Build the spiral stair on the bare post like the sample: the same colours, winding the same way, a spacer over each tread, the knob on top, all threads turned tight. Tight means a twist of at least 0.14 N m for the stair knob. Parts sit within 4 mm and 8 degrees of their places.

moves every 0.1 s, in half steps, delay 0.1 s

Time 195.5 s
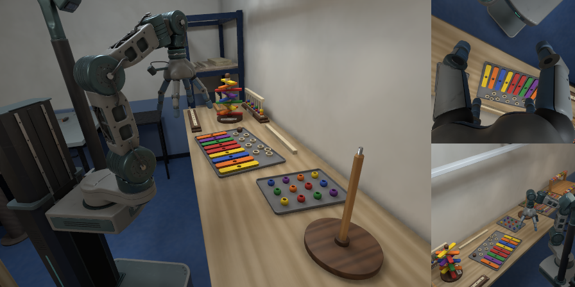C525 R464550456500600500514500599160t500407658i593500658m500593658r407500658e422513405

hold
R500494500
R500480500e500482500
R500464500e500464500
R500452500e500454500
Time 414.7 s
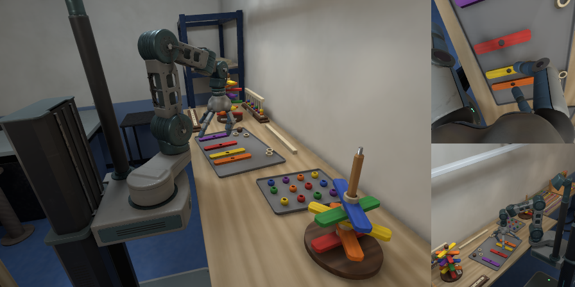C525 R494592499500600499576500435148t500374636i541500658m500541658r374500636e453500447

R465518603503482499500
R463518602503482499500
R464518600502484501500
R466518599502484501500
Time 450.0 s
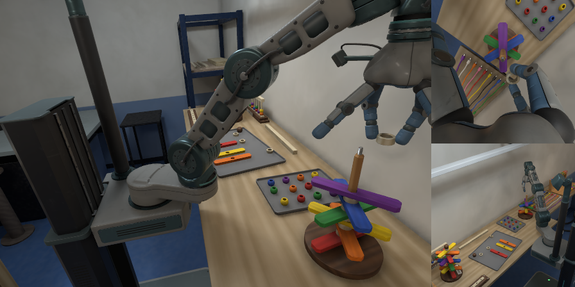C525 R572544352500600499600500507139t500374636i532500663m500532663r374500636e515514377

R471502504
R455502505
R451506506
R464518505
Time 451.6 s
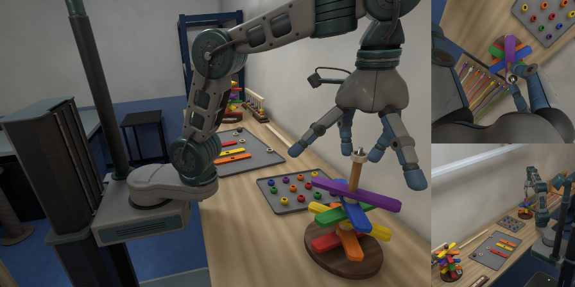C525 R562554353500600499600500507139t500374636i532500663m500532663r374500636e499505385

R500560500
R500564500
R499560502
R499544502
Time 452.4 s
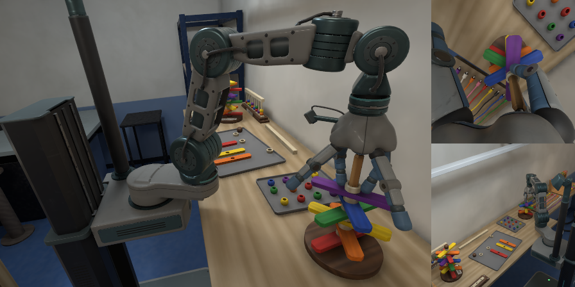C525 R562572353500600500600500507139t500374636i532500663m500532663r374500636e498504387

hold
Ri503500500m500503500
hold
hold
Ri503500499m500503499
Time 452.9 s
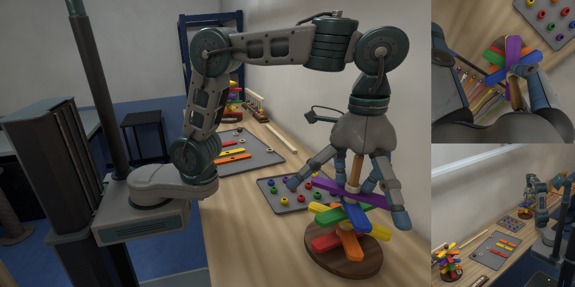C525 R562572353500600499600500507141t500374636i534500663m500534663r374500636e498504387

Ri503500499m500503499
Ri503500499m500503499
Ri503500499m500503499
Ri503500499m500503499
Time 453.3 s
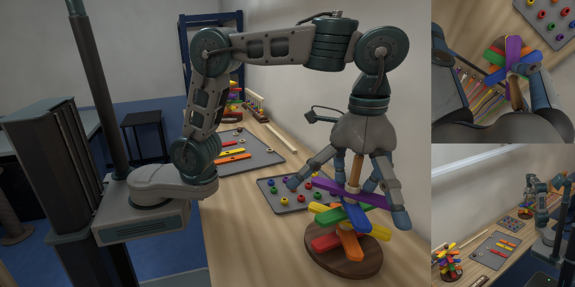C525 R562572353500600499600500507144t500374636i537500662m500537662r374500636e498504387

Ri503500499m500503499
Ri503500499m500503499
Ri503500499m500503499
Ri503500499m500503499
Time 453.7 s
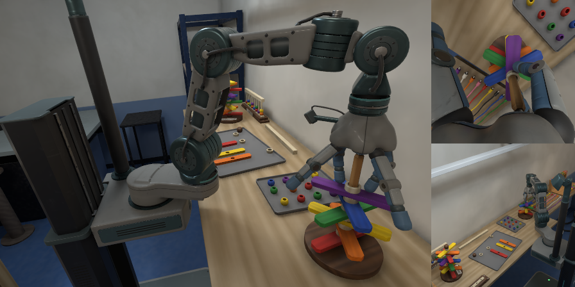C525 R562572353500600499600500507147t500374636i541500661m500540661r374500636e498504387

Ri503500499m500503499
Ri500500498m500501498
Ri499500498m500499498e509502513
Ri498500498m500498498e514504522
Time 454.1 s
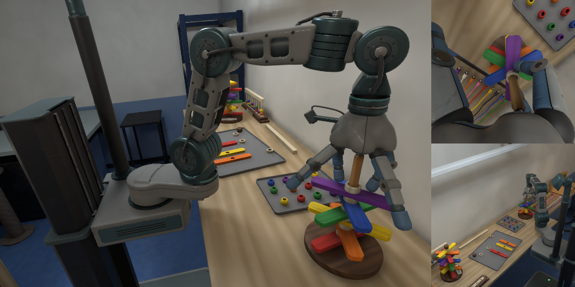C525 R562572353500600499600500507150t500374636i543500660m500543660r374500636e498504387

Re515506525
R500500500500500500500i499500499e514508522
Re515508520
R497498496
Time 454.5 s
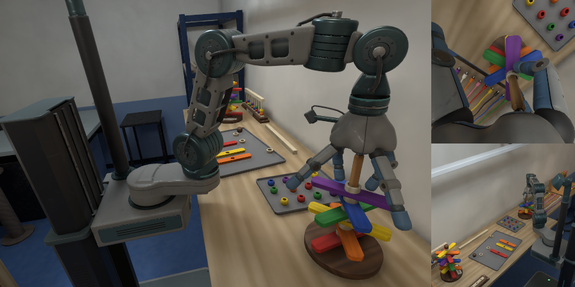C525 R562572353500600500600500507148t500374636i541500658m500541658r374500636e501505391

R488492488e501502507
R474484470
R456474453
R440470440
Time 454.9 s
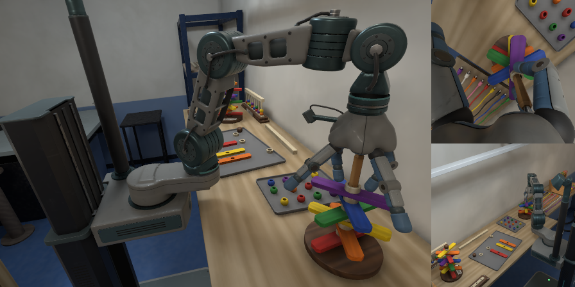C525 R559570350500600500600500507148t500374636i541500658m500541658r374500636e501506393

R431478454500502500500
R430492484500504500500
R434512531500508500500
R438530566499510502500
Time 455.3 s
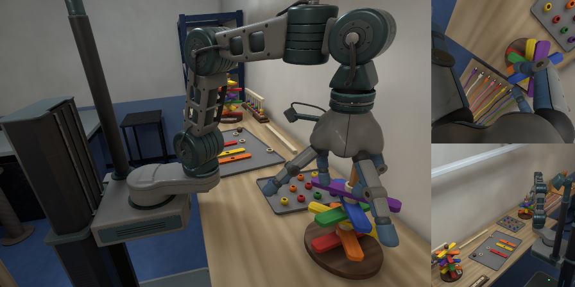C525 R546566342500600500600500506148t500374636i541500658m500541658r374500636e493503392

R443538588499510502500
R448536595499508502500
R451532599501510503500
R454530602501510503500
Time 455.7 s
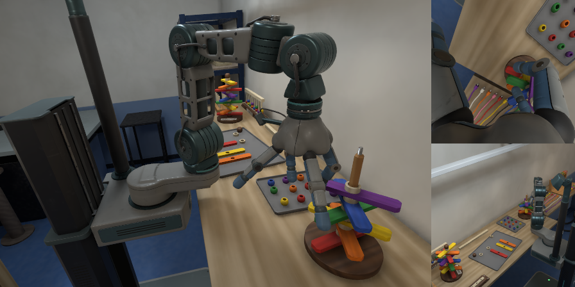C525 R534573358501600499600499499148t500374636i541500658m500541658r374500636e482500408

R458526606502510501500
R463522606502510501500
R465520607502508501500e445506574
R466518608501508503500e442508570
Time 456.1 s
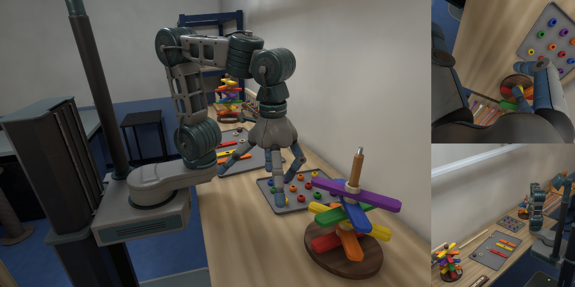C525 R525579380501600500600499491148t500374636i541500658m500541658r374500636e469501425

R467516611499510502500e439508559
R467516611500510500500
R468518609502508501500
R470518610502508501500
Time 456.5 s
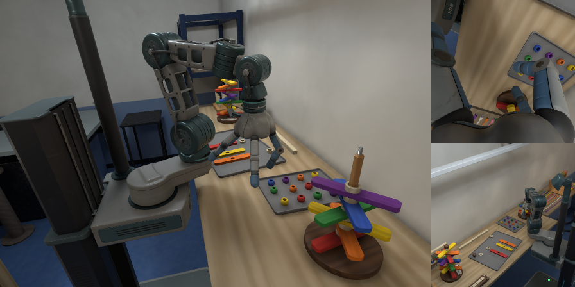C525 R518582402500600499599499484148t500374636i541500658m500541658r374500636e456503438

R470516610502508501500e445502527
R467516611502510501500e450494527
R467516611502510501500e453494515
R470516610502508501500e457496502
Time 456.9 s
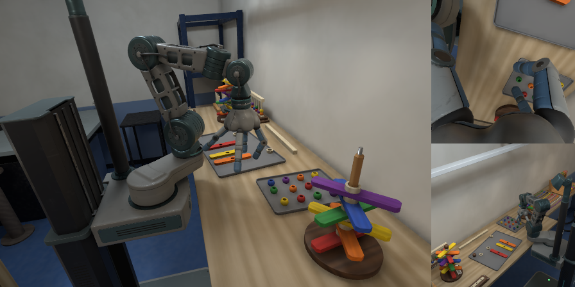C525 R511586426500600499597500478148t500374636i541500658m500541658r374500636e444503443

R470518610502508501500
R469518612503508499500
R467516611503508499500
R468516609502508501500
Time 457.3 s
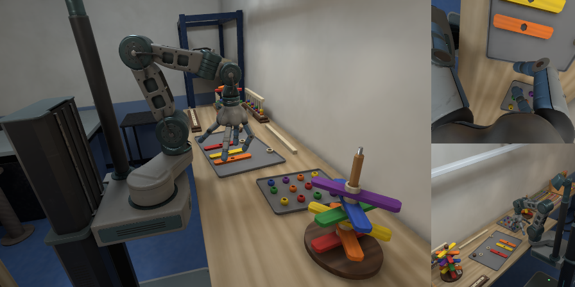C525 R505590449500600499596500471148t500374636i541500658m500541658r374500636e437502443

R470516610502508501500
R471516612503508499500
R469516612503508499500
R469516612503508499500
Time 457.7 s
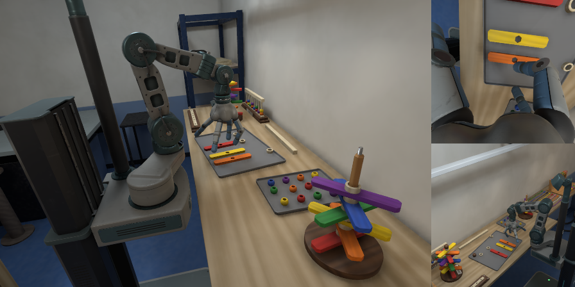C525 R497594474500600499593500464148t500374636i541500658m500541658r374500636e439500445

R472518611502510501500
R472518611502510501500
R473518609503508499500
R475520599503506499500
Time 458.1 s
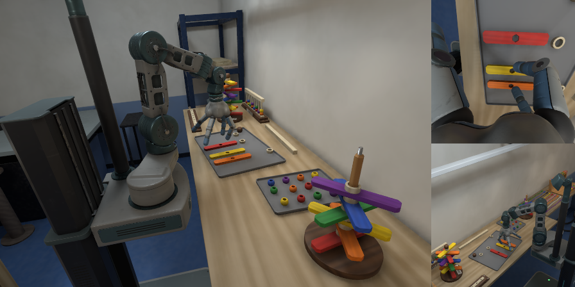C525 R492597494499600499591500458148t500374636i541500658m500541658r374500636e444501451

R482534571503504499500
R490546544502502501500
R498544519
R502532505
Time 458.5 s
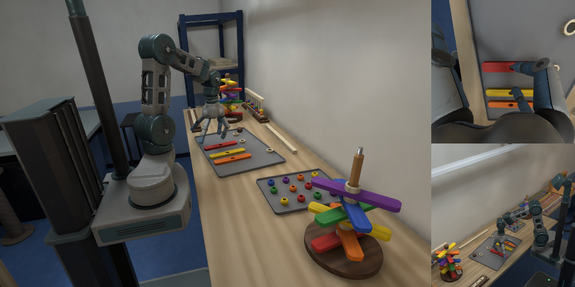C525 R487604510500600499589500454148t500374636i541500658m500541658r374500636e448503462

R503516499503500499500
hold
hold
hold
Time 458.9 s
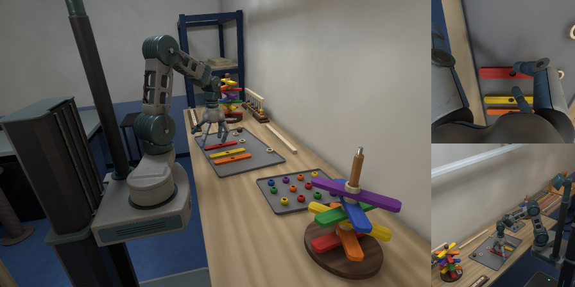C525 R487608511500600500589500454148t500374636i541500658m500541658r374500636e449504464

hold
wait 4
R500508500
R499518497
R499526497
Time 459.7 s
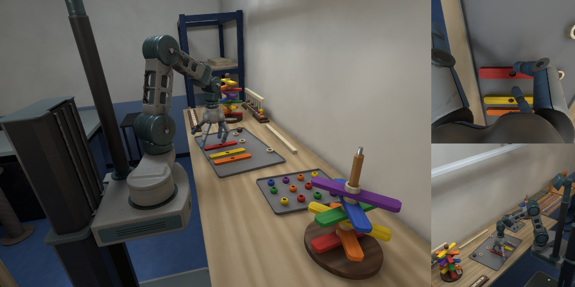C525 R487609511500600500589500454148t500374636i541500658m500541658r374500636e450504464

R501528498
R500526500
R500518500
R500510500
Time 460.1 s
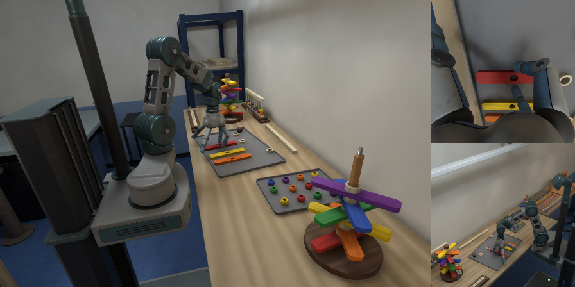C525 R487615510500600500589500454148t500374636i541500658m500541658r374500636e452505466

hold
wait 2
Ri496500501m500496501
hold
Ri496500501m500496501
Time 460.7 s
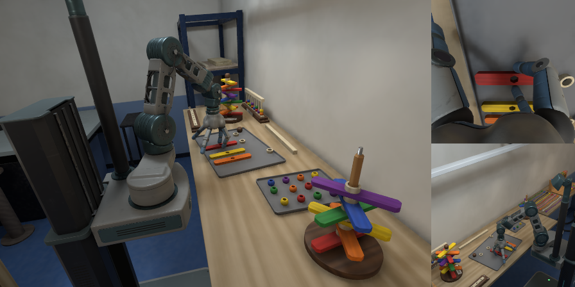C525 R487615510500600500589500454147t500374636i539500658m500539658r374500636e452505467

Ri496500501m500496501
Ri496500501m500496501
Ri496500501m500496501
Ri496500501m500496501
Ri496500501m500496501
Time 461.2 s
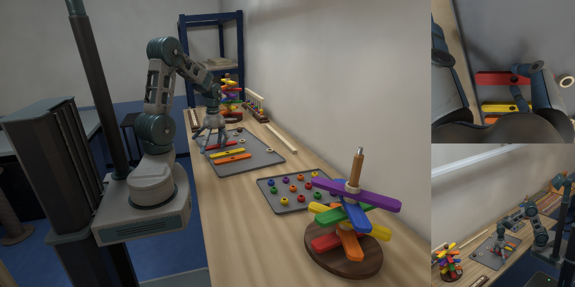C525 R487615510500600500589500454142t500374636i534500659m500534660r374500636e452505466

Ri496500501m500496501
Ri496500501m500496501
hold
Rm500496501
Ri496500501
hold
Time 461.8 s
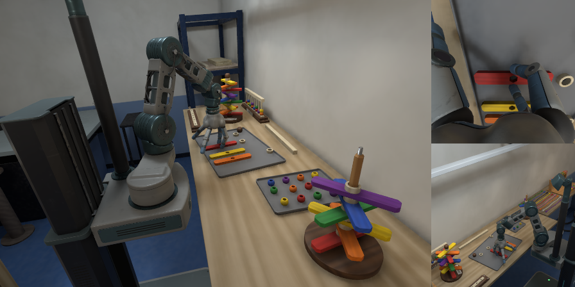C525 R487615510500600500589500454139t500374636i532500662m500532662r374500636e452505466

Rm500496500
Rm500495500
hold
hold
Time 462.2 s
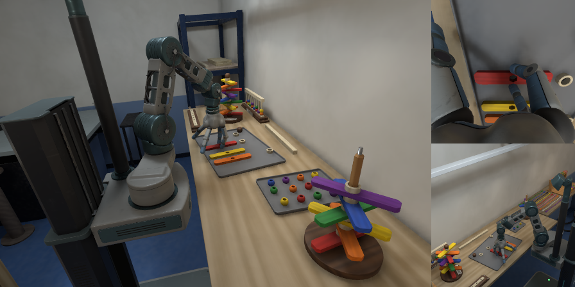C525 R487615510500600500589500454139t500374636i532500663m500532663r374500636e452505466

R498502499m500496499
R498500499i495500499
hold
hold
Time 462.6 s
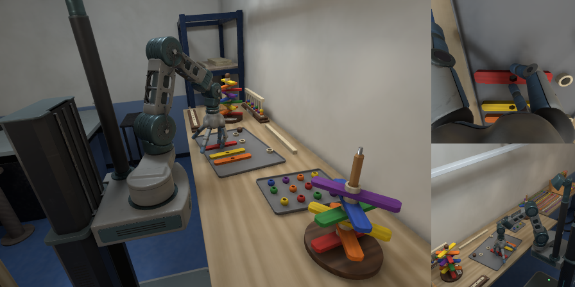C525 R487615510500600500589500454139t500374636i533500664m500531664r374500636e452505466

R500500500i502500501m500504501
Ri504500499m500504499
Ri504500499
Ri504500499m500504499
Ri504500499m500504499
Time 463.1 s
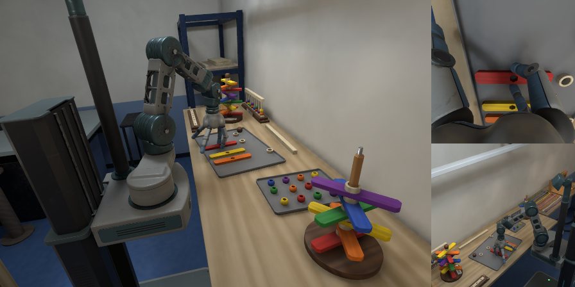C525 R487615510500600500589500454142t500374636i535500663m500535663r374500636e452505466

Ri504500499m500504499
Ri504500499m500504499
Ri504500499m500504499
Ri504500499m500504499
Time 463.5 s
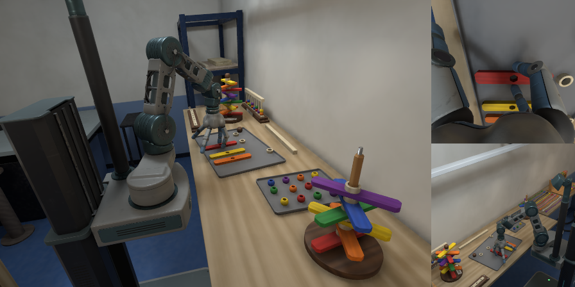C525 R487615510500600500589500454146t500374636i540500662m500539662r374500636e452505466

Ri504500499m500504499
Ri504500499m500504499
Ri503500499m500504499
Ri501500499m500502499
